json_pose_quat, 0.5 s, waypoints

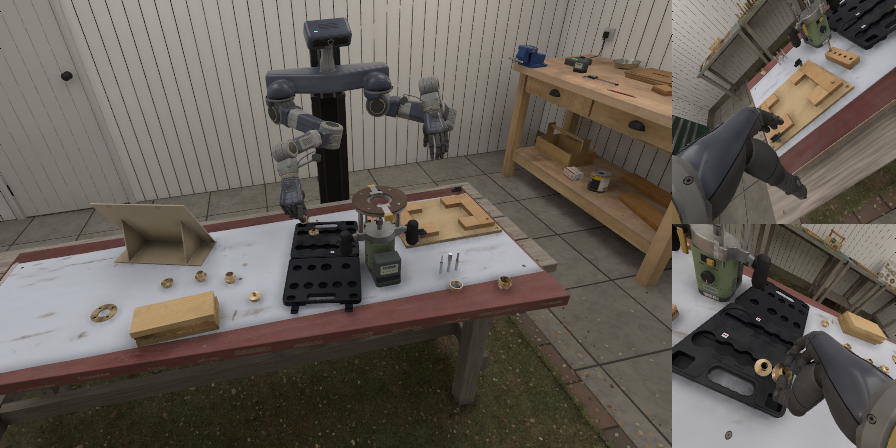R 686 -144 66, 6 20 -98, 99 -11 4, 6, tips 18 32 106, 18 61 107, 7 45 63, -10 43 56, -22 42 51. L 438 343 164, 0 0 -100, -100 0 0, 96, tips 15 12 123, 21 -106 124, 4 -106 125, -13 -107 122, -28 -104 102. Base. Camera 1808 -95 774, -83 4 -55, 9 99 -6
{"right": {"position": [0.686, -0.144, 0.066], "rotation": [0.052, -0.739, -0.666, -0.089], "gripper": 0.006, "thumb": [0.018, 0.032, 0.106], "index": [0.018, 0.061, 0.107], "middle": [0.007, 0.045, 0.063], "ring": [-0.010, 0.043, 0.056], "little": [-0.022, 0.042, 0.051]}, "left": {"position": [0.438, 0.343, 0.164], "rotation": [0.001, 0.707, -0.707, 0.000], "gripper": 0.096, "thumb": [0.015, 0.012, 0.123], "index": [0.021, -0.106, 0.124], "middle": [0.004, -0.106, 0.125], "ring": [-0.013, -0.107, 0.122], "little": [-0.028, -0.104, 0.102]}, "base": [0.000, 0.000, 0.000]}

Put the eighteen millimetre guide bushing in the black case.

{"right": {"position": [0.701, -0.157, 0.060], "rotation": [0.051, -0.738, -0.666, -0.095], "gripper": 0.000, "thumb": [0.018, 0.036, 0.105], "index": [0.019, 0.056, 0.105], "ring": [-0.011, 0.042, 0.057], "little": [-0.022, 0.042, 0.050]}, "left": {"position": [0.438, 0.344, 0.164]}}
